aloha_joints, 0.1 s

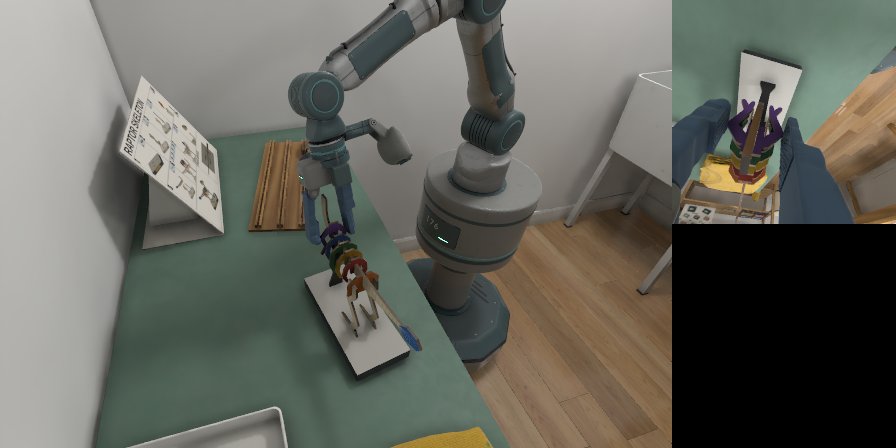R joints -2 26 88 21 69 -87, 599 100 162, -3 33 -94, -98 15 9, 58. Torso joints 41. Camera 923 532 649, -43 -61 -66, -82 57 0
[-0.031, 0.458, 1.529, 0.367, 1.198, -1.517, 0.64, 0.041]

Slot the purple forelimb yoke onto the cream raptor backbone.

[-0.030, 0.462, 1.536, 0.368, 1.187, -1.523, 0.61, 0.041]
